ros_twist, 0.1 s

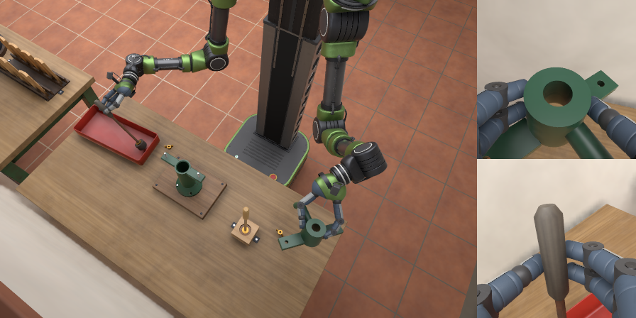R 586 -460 1045, 97 -10 -21, -20 -86 -47, 13, tips 0 -17 144, 12 13 146, -12 14 146. L 634 442 1236, 91 16 -38, 18 -98 0, 48, tips 0 33 144, 12 -32 146, -12 -33 147. Base. Camera 930 396 2101, -37 -25 -89, -54 84 -1

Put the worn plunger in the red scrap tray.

right_twist: {linear: {x: 0.009, y: -0.071, z: -0.052}, angular: {x: 0.39, y: 0.36, z: -0.42}}
right_gripper: {position: 0.000}
right_thumb: {thumb_x: 0.000, thumb_y: 0.000, thumb_z: 0.000}
right_index: {index_x: 0.000, index_y: 0.000, index_z: 0.000}
right_middle: {middle_x: 0.000, middle_y: 0.000, middle_z: 0.000}
left_twist: {linear: {x: 0.000, y: 0.000, z: 0.000}, angular: {x: 0.00, y: 0.00, z: 0.00}}
left_gripper: {position: 0.034}
left_thumb: {thumb_x: 0.000, thumb_y: 0.000, thumb_z: 0.000}
left_index: {index_x: 0.000, index_y: 0.000, index_z: 0.000}
left_middle: {middle_x: 0.000, middle_y: 0.000, middle_z: 0.000}
cmd_vel: {linear: {x: 0.000, y: 0.000}, angular: {z: 0.00}}
